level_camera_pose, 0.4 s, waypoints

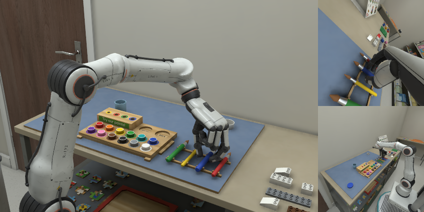R 167 635 1031, -11 98 -18, 86 1 -51, 28, tips 21 42 177, 34 91 178, 9 91 178, -14 57 94, -30 56 85. Base. Camera 677, 0 41 91, 100 -1 0
R542659508489598482586501449028t500500500i500500500m500500500r500500500l500500500 B500500500

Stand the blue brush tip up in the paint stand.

R542661508489598482586501449014t500508500i500494500m500492500r500500501l500500499
